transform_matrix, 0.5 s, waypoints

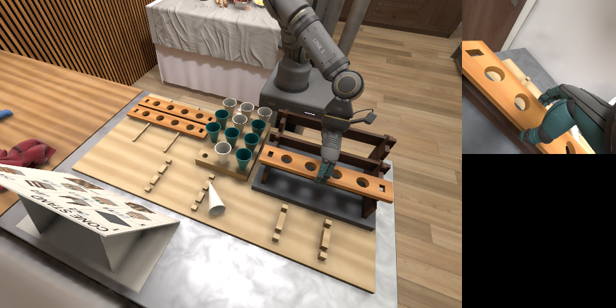R 525 184 138, -1 1 -100, 100 1 -1, 55, tips 13 6 105, 18 73 106, 4 74 105. Base. Camera 955 96 636, -59 -24 -77, -39 92 1
matrix: -0.010 1.000 -0.006 0.525 1.000 0.010 0.007 0.184 0.007 -0.006 -1.000 0.138; gripper: 0.055; thumb: 0.013 0.006 0.105; index: 0.018 0.073 0.106; middle: 0.004 0.074 0.105
base: 0.000 0.000 0.000

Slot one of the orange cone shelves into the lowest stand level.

matrix: -0.010 1.000 -0.006 0.526 1.000 0.010 -0.002 0.186 -0.002 -0.006 -1.000 0.135; gripper: 0.040; thumb: 0.015 0.029 0.102; index: 0.017 0.060 0.105; middle: 0.003 0.065 0.104
